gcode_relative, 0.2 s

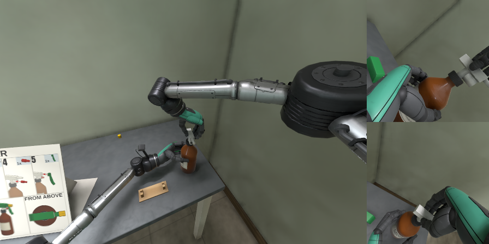R 497 6 1085, 1 1 -100, 39 -92 -1, 13, tips 15 33 123, 20 62 125, 4 60 126, -12 58 122, -28 58 109. L 497 14 967, -14 -99 0, -99 14 1, 67, tips 16 -4 124, 21 -86 125, 4 -86 125, -12 -86 122, -27 -83 109. Base. Camera 107 6 1413, 82 6 -58, 7 -100 0

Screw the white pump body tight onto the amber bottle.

T1 G91 G1 X0.0 Y0.0 Z0.0 A0.0 B0.0 C0.0 S0.4
T2 G91 G1 X-0.6 Y-0.4 Z0.0 A0.1 B0.0 C2.8 S52.8
